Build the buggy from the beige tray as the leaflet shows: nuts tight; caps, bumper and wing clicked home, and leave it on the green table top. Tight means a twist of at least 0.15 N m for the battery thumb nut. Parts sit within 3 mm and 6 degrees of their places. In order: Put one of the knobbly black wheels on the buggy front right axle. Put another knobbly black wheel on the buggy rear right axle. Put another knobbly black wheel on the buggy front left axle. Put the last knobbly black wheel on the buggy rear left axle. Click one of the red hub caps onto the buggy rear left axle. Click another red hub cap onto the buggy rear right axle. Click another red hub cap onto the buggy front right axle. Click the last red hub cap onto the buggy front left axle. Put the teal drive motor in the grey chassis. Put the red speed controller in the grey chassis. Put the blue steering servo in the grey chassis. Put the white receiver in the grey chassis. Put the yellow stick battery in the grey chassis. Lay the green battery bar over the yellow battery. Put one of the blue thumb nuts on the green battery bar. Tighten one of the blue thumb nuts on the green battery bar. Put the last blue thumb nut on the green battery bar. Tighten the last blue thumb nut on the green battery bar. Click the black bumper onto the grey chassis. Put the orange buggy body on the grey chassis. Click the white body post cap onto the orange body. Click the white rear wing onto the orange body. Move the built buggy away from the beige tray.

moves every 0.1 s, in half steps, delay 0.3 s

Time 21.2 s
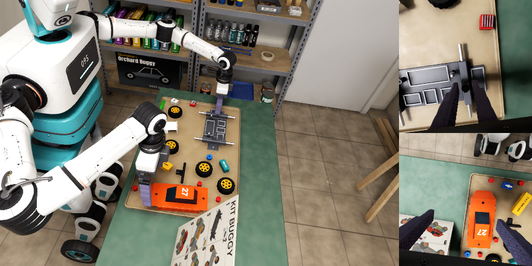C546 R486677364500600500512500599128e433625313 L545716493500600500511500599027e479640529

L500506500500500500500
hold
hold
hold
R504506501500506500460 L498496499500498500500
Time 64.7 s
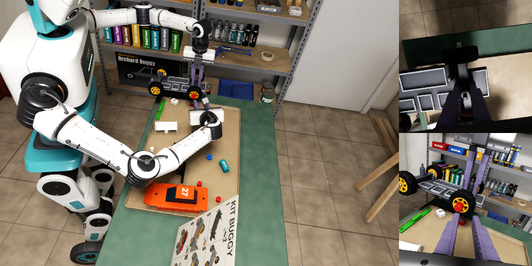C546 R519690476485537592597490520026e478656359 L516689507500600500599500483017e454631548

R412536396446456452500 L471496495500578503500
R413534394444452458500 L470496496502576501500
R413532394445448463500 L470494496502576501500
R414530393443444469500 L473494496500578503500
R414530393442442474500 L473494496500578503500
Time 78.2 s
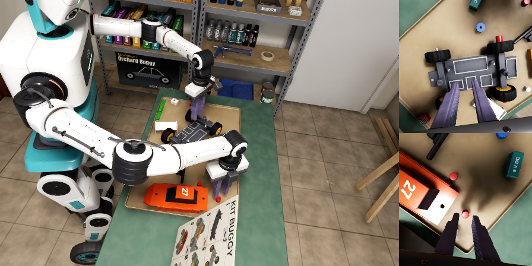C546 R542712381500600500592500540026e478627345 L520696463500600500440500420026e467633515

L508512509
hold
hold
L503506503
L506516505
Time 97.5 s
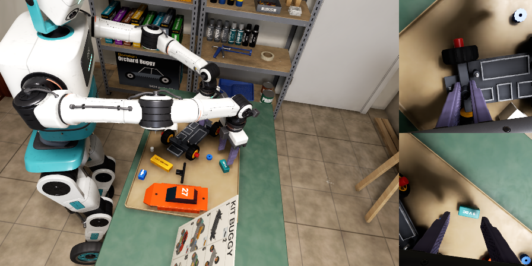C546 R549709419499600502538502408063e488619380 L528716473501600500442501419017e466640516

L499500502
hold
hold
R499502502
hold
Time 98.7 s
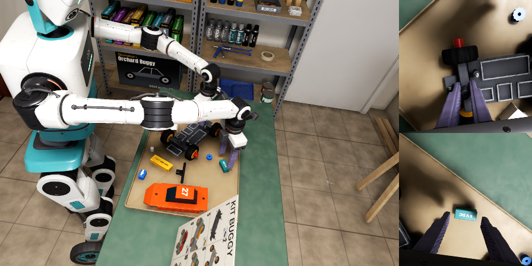C546 R549711419500600500537500407063e488621381 L528716473500600500441500419017e466641515

R503528500500500500460 L500502500500502500510
R500512500500500500460 L500500500500502500509
R500502500500500500460
hold
R500500500500500500460 L500500500
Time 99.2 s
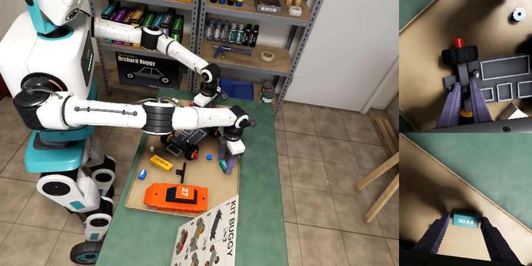C546 R550721418500600500537500407063e488627383 L528716473500600500441500420017e466641515

R499500502500500500490
R500478500500498500490
R500440500500496500490
R486416504500490500500
R460418511500480500500
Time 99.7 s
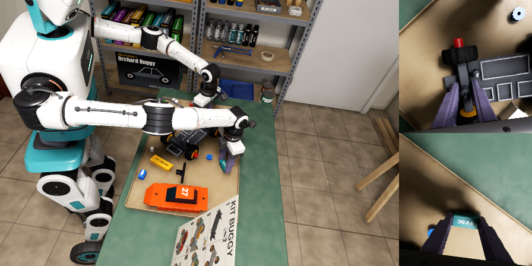C546 R550721419500600500537500407050e488628383 L528716473500600500440500420026e466641515

R431436519499476502500 L500492500
R402458526500476503500 L500478500
R384472533500474503500 L500466500
R378476533500474503500e478446470 L500462500
R380478534500474503500 L500454500500504500500
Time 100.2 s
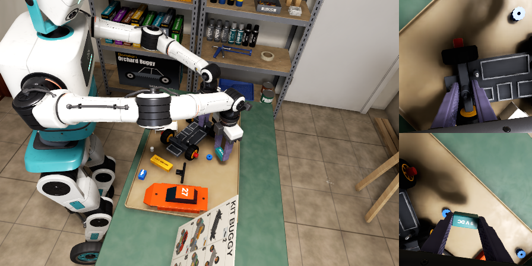C546 R541703421501600500549499413050e486612375 L528716473500600500440500420026e466640515

R380480534500474503500 L500438500500514500500
R398500528500474503500 L500448500500520500500
R427534521500474503500 L500482500500522500500
R457564515502478501500 L500506500502518501497
R482580506500486500500 L502508501
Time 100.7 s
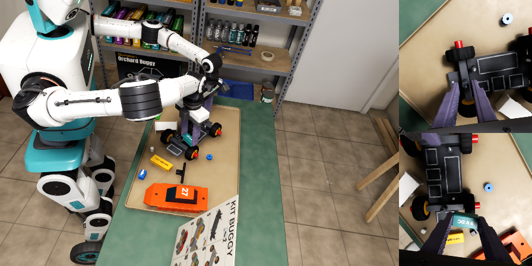C546 R509696429501600500569499428050e481598367 L528703473500600500436500423026e467634517

R494566501500492500500e513528518
R500530500
hold
hold
R500500500
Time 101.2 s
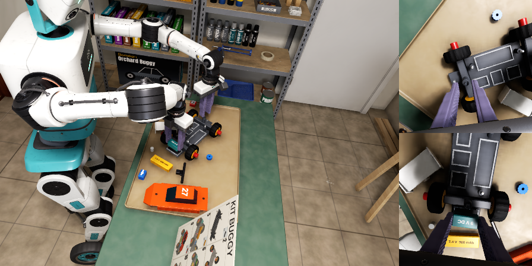C546 R498711432500600500580500440050e484604370 L528702473500600501427500431025e467633517

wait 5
R502498501
hold
R500498500
hold
hold
R500506500 L500524500
R502514501e505520494 L500550500
R502520501e506526492 L501554498
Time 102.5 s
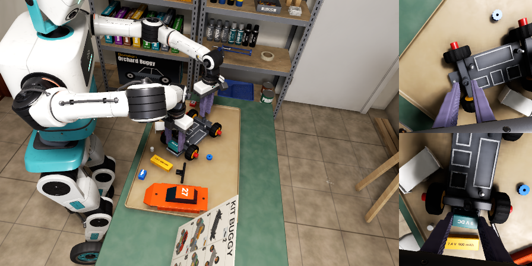C546 R498712432500600500580500441050e484604371 L528702473500600501428500431023e467633517

R500520500e505522494 L501540498
R500512500e504516495 L498522499498500499500
R498508499500498500500e501506496
hold
L501500498500500500477
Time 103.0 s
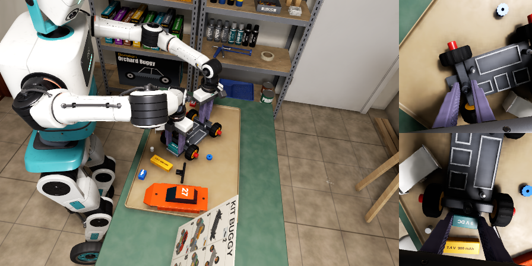C546 R498715433500600500580500440050e485609370 L528712473500600501427500431023e467638516

R500506500
hold
hold
L500500500
hold
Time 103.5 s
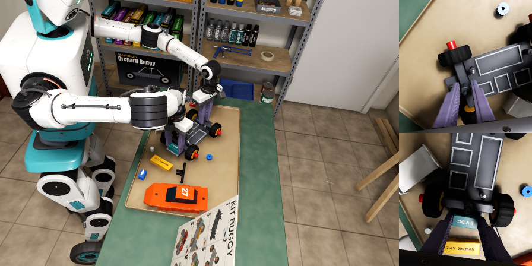C546 R498715433500600500581500441050e485609370 L528712473500600500428500431023e467639516

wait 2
R495520496 L500504500
R492532494500500503500 L500508500
R489540491499500504500 L500510500
R488550490496500505500 L502512501
R486554489
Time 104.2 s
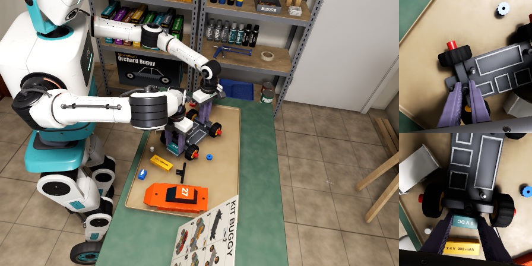C546 R498716433501600500581500441050e485609370 L528712473500600500428500431015e467639516

R488550490
R506504499500500500500 L504506501
hold
hold
L501504498
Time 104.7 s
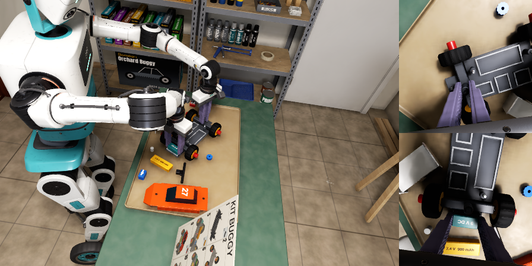C546 R498716432501600500581499441050e485610369 L528712473501600500428501431015e467639516

hold
hold
hold
R500506500500500500510 L500504500501500498510
R500502500500500500508 L500498500503500500525
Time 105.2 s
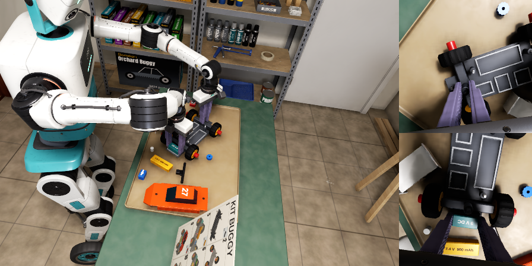C546 R499716433501600500581499441050e485609369 L528712473500600500427500431015e467639516

R497480495499496502500 L500466503
R487456484496492502500 L498436512504506498500
R463458463490486502500 L487436538512528497500
R442476441485478506467 L475464575527550498500
R431490426482474509500 L469490603537568502500
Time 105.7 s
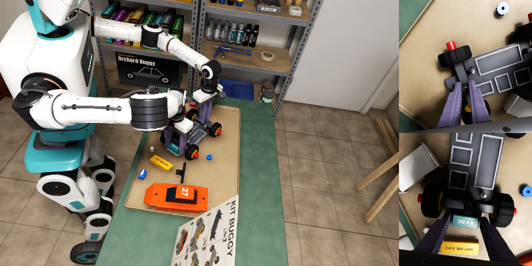C546 R498714432500600500582500442060e485609369 L528710473500600501427501431023e467637516

R425496421482474509500 L466504619543578507500
R421498419481474511500e488500464 L464514622547580512500
R426500423481474511500e492510465 L465522611547576518500
R444512439485480509500e497524475 L477538576539558516500
R464522461489488507500e504534483 L489548540526536513500
